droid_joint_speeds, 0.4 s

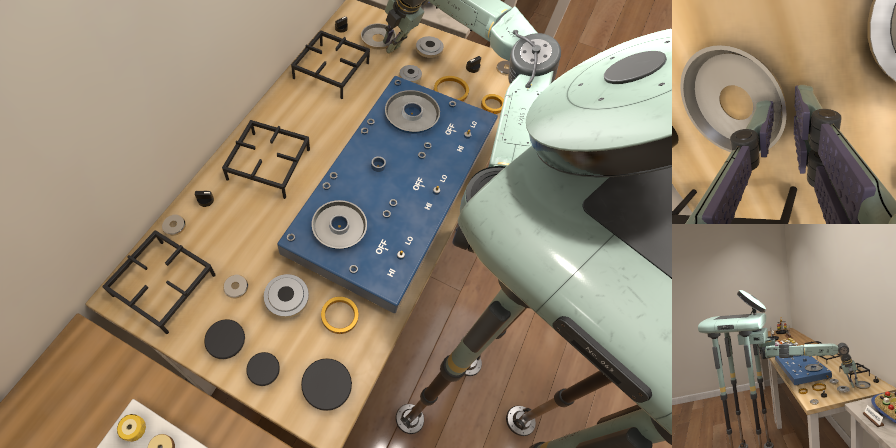R joints 66 106 -98 67 -72 73 89, 829 -339 22, 28 0 -96, -96 0 -28, 17. Torso joints 603. Base. Camera 59 518 983, 38 -32 -87, -65 -76 0

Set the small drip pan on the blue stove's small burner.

[0.00, 0.00, 0.00, 0.00, 0.00, 0.00, 0.00, 1.00, 0.000, 0.000, 0.000, 0.000]
